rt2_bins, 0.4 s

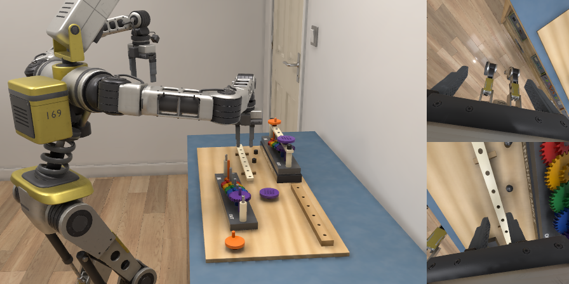R 490 -301 99, 0 1 -100, 71 -71 0, 32. L 387 116 290, 0 0 -100, 0 -100 0, 110. Base. Camera -598 -1260 610, 66 67 -33, 71 -70 -1

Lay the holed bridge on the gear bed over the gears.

0 137 135 111 127 129 139 180 128 128 128 128 128 128 0 128 128 128
